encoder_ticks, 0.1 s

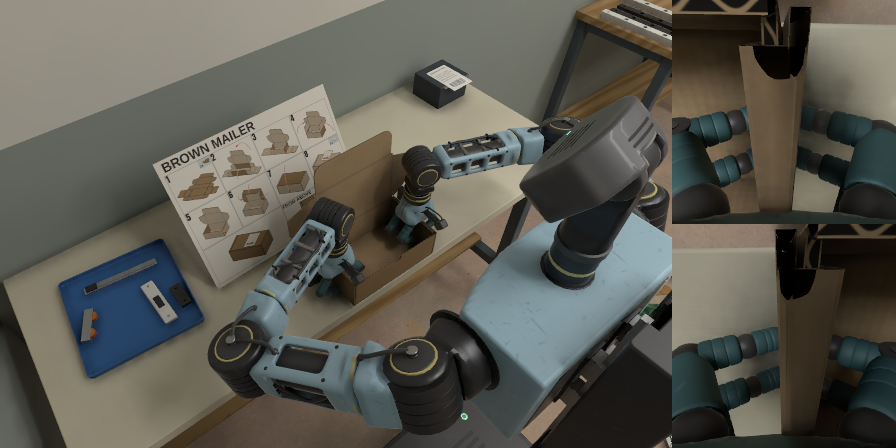R joints 71 39 -83 109 74 -90 -21, 428 -112 798, 0 0 -100, 0 100 0, 5, tips 19 -6 108, 19 14 108, -19 14 108, -19 -7 108. L joints 66 38 -77 108 71 -94 -22, 428 116 797, 0 0 -100, -1 100 0, 5, tips 19 7 108, 19 -14 109, -19 -14 109, -19 7 107. Torso joints 611. Base. Camera -80 475 1720, 53 -38 -75, -60 -80 -2
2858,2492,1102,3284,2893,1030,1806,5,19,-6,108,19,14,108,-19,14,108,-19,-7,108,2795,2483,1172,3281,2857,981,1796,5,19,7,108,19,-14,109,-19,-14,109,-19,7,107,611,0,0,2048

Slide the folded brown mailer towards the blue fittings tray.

2858,2492,1101,3284,2893,1030,1806,0,19,-4,106,19,8,104,-19,7,104,-19,-1,103,2793,2484,1172,3281,2857,985,1795,0,19,4,106,19,-9,105,-19,-10,105,-19,1,102,611,7,48,2049
